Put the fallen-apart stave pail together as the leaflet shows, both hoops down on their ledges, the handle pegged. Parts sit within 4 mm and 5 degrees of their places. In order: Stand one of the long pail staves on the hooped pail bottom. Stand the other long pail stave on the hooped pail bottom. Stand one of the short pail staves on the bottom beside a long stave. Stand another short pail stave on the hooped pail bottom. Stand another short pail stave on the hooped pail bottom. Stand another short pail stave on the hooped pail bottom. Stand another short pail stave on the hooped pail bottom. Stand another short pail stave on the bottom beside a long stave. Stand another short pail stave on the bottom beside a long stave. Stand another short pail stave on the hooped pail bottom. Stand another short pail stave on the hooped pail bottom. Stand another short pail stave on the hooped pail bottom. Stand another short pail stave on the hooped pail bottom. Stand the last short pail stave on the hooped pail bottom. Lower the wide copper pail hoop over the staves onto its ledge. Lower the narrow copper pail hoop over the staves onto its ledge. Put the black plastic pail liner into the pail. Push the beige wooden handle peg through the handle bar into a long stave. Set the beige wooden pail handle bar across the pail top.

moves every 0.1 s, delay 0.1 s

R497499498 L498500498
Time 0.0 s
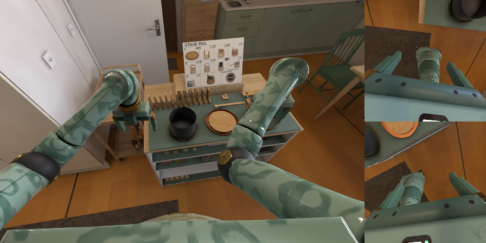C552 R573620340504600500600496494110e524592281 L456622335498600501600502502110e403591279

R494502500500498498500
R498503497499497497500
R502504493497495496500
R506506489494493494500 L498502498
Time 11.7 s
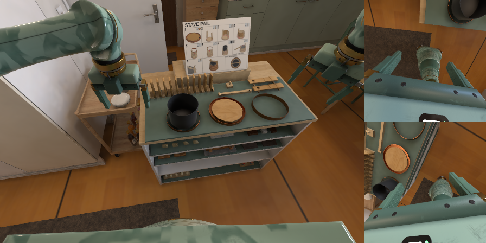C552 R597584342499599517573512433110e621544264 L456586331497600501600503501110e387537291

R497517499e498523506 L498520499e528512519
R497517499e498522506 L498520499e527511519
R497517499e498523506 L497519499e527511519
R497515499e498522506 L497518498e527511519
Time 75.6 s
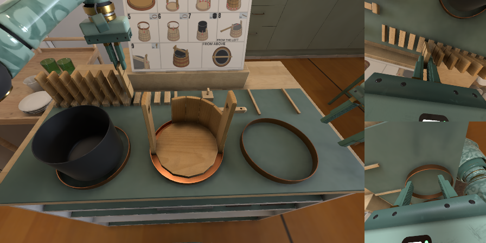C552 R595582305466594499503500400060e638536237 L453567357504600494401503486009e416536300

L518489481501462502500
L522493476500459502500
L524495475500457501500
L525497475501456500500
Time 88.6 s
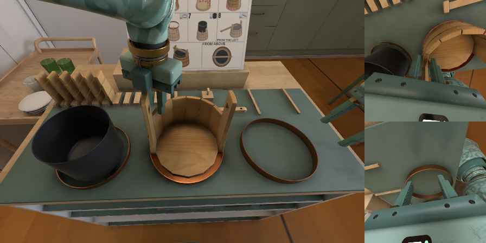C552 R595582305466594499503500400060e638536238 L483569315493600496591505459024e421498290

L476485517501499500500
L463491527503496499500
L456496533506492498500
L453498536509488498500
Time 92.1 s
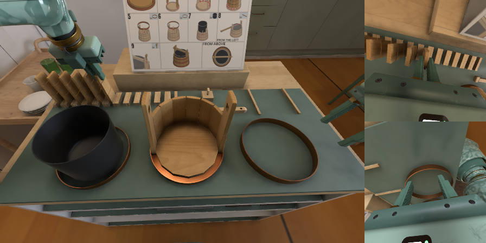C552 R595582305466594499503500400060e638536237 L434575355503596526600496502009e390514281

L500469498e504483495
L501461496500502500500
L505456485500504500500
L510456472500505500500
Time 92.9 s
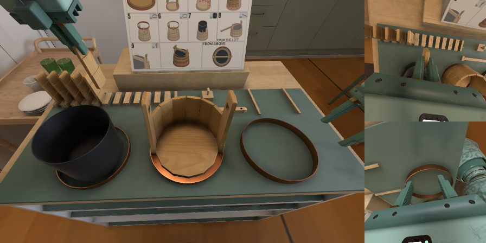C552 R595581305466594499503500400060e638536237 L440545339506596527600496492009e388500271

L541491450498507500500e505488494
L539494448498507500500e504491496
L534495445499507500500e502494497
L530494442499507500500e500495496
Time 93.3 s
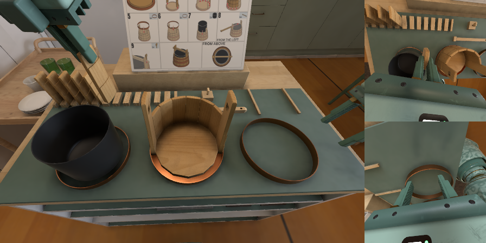C552 R595581305466594499503500400060e638536237 L456540318508596525598497483009e389494267

L527493440499507499500e503494496
L528493442499507499500e508492500
L536492450499507500500e521487509
L546492460499507500500e535484518
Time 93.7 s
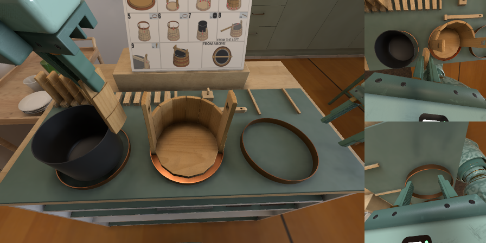C552 R595581305466594499503500400060e638536237 L466538297510596525597497474009e391491265

L556493476499507500500e548482522
L562494491499507499500
L564499501500507499500
L564506506501506498500
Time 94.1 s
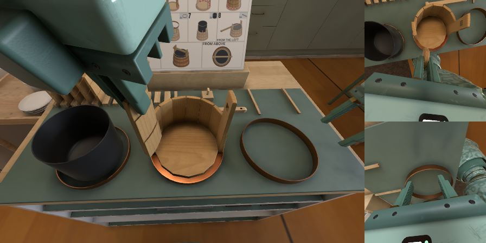C552 R595581305466594499503500400060e638536238 L489535283512597523593498464009e410483273

L560517509
L556528510
L550538510
L544545510
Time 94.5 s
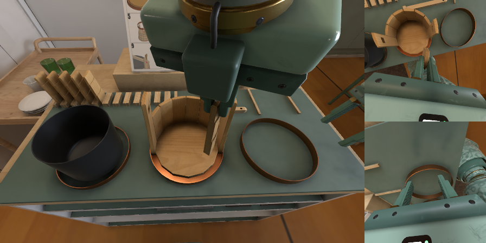C552 R595581305466594499503500400060e638536238 L514541287513596523591497459009e435484281

L534548510
L523546510
L509538508e512525516
L498528505e500519513
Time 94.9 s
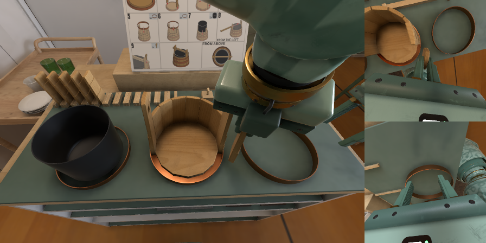C552 R595582305466594499503500400060e638536237 L528558290513596523591497459009e451493288

L495516502e497510507
Le499503502
hold
hold
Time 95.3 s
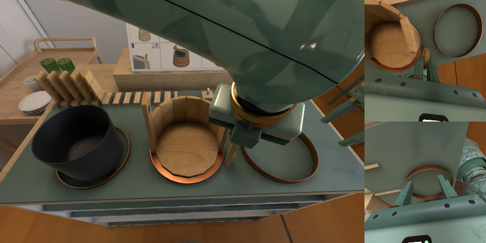C552 R595582305466594499503500400060e638536237 L528568292514596523591496459009e451498291

hold
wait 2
L499500500
L499500501
hold
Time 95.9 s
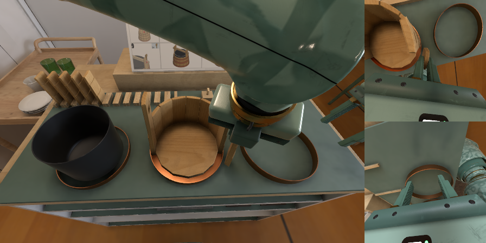C552 R595582305466594499503500400060e638536238 L528568293514596523591496459009e450498291

L500499500
hold
L496500500
L489502503500501501500
L486504504
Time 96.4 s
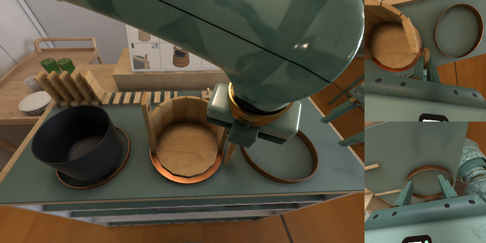C552 R595582305466594499503500400060e638536238 L527568293514596523591496459009e450498292

L489504503
L494503502
L497503501
L499504500
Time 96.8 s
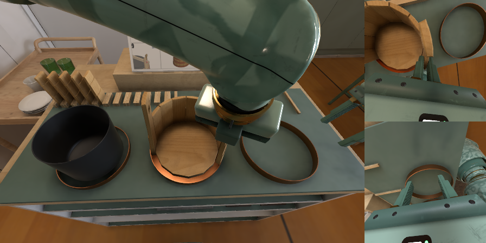C552 R595582305466594499503500400060e638536237 L523570295514596523591497458009e446499293

L500506499
L500508499
L500510499
L500509500
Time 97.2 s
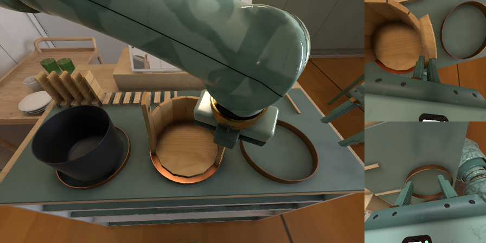C552 R595582305466594499503500400060e638536238 L523573295514596523591497458009e446500293

L500507500
L499504499
hold
hold
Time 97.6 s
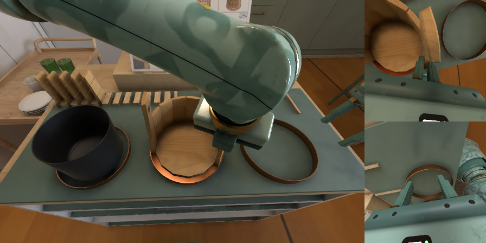C552 R595582305466594499503500400060e638536238 L523576295514596523591497458009e447502294

hold
L500501499499500500515
hold
hold
hold
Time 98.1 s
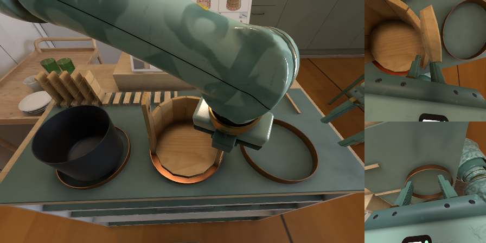C552 R595582305466594499503500400060e638536238 L523576295514596523591496458024e447502294

L500496500
L500492500
L499486500
L499479499
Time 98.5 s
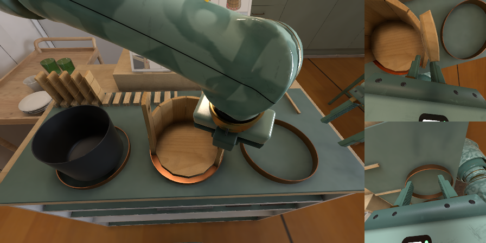C552 R595582305466594499503500400060e638536237 L523574295514596522591496458024e446501294

L498476500
L496477501500498500500
L483483498499496500500
L463490492499495501500
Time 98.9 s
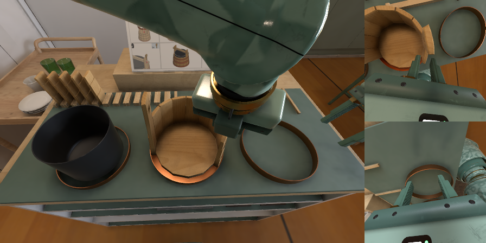C552 R595582305466594499503500400060e638536238 L522566295514596523591496459024e444497291

L447493488499494500500
L440493485499494500500
L436492487498493501500
L434493492498493501500e436503478
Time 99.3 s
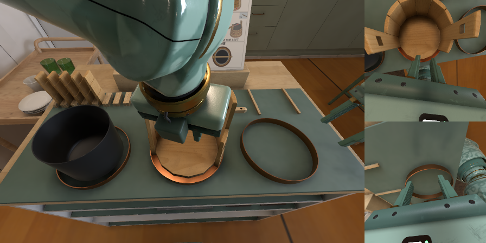C552 R595582305466594499503500400060e638536237 L499561290513597523594495467024e426492287

L435496501499493501500e435512477
L435499510499493501500
L437502519498493502500
L441505527498494502500
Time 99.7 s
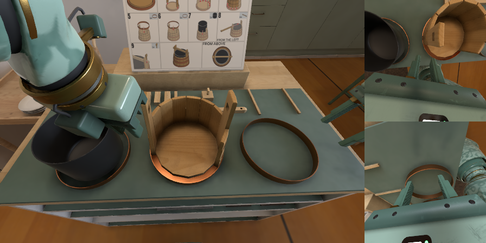C552 R595581305466594499503500400060e638536237 L472560292510597522597495477024e398496277

L445506535499493501500
L448506540499493501500
L452506545499493502500
L457506550500493502500
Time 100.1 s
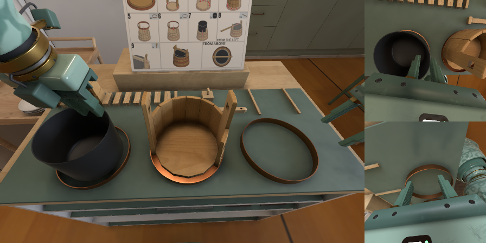C552 R595581305466594499503500400060e638536237 L450562307508598521599495486024e380508267

L461505554500493501500
L465504556500493501500
L468503558500493501500
L472502560501493501500
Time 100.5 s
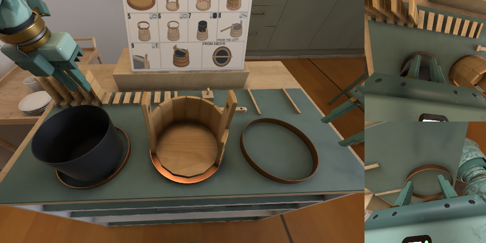C552 R595581305466594499503500400060e638536237 L436563327506598520600495495024e378515269

L475500558501494501500
L479498551
L485502537
L494511519
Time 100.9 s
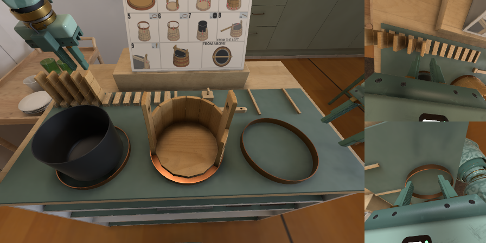C552 R595581305466594499503500400060e638536237 L425563352504598520600495502024e385517278

L499513507
hold
L500502500
hold
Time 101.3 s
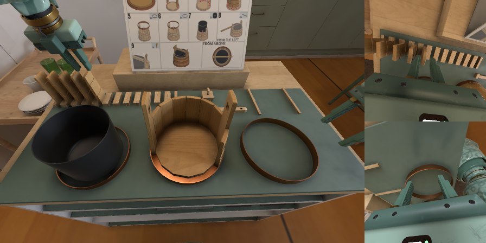C552 R595581305466594499503500400060e638536237 L425567355504598520600496502024e387519281

hold
hold
L500505499
L500512499
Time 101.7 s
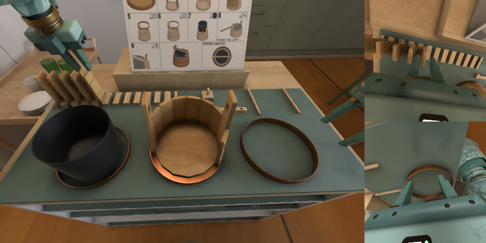C552 R595581305466594499503500400060e638536237 L424568355504598521600496502024e387519281

L500518499
L501518500
L500513500
L500506499
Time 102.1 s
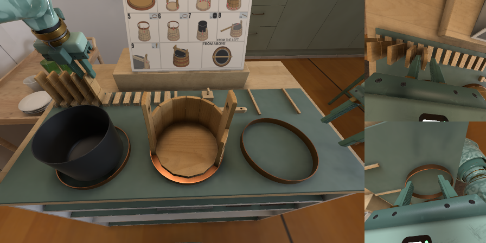C552 R595581305466594499503500400060e638536237 L425574355503598520600496502024e387522281

L500502499
hold
hold
L500499499500500500476
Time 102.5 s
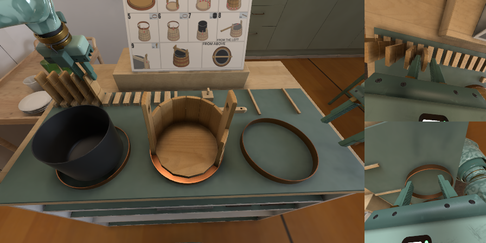C552 R595581305466594499503500400060e638536237 L425576355504598521600496502024e386523281

hold
hold
hold
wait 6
L500495499
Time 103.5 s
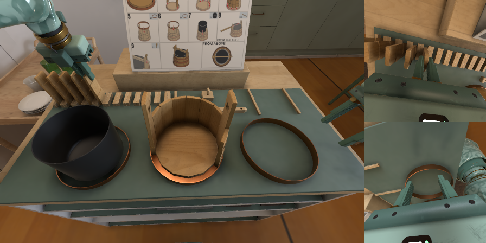C552 R595581305466594499503500400060e638536237 L425576355503598521600496502009e386523281

L500491499
L500484499
L500478499
L501470498
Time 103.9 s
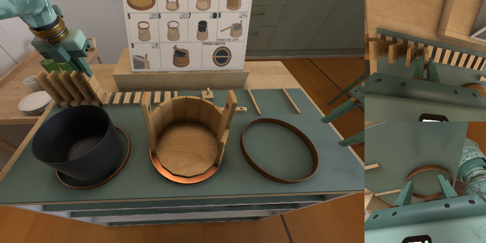C552 R595581305466594499503500400060e638536237 L425571355504598521600496502009e386522281

L504464496
L513460486e505475494
L523460475500501500500
L531462466500508501500
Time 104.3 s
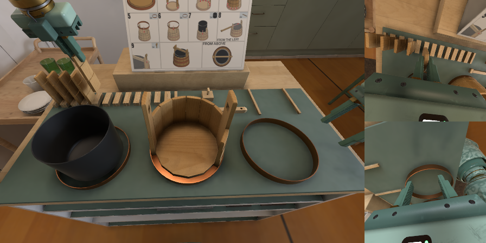C552 R595581305466594499503500400060e638536237 L428556351503598521600496502009e388514279

L534466460499517501500
L536472456498523501500
L536476452497525500500
L534483448498526500500
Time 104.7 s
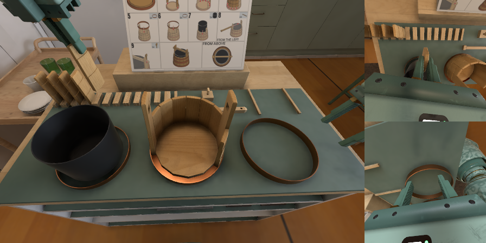C552 R595581305466594499503500400060e638536237 L443543334507598519597498477009e388506275

L531489444499526500500
L529497442499527499500
L530501442499527499500
L534504445500526499500
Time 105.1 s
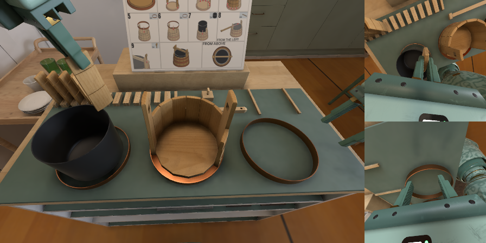C552 R595581305466594499503500400060e638536237 L455540311513598515582498443009e386502270

L539504449500523499500
L546506456499515499500
L551507463
L556510470
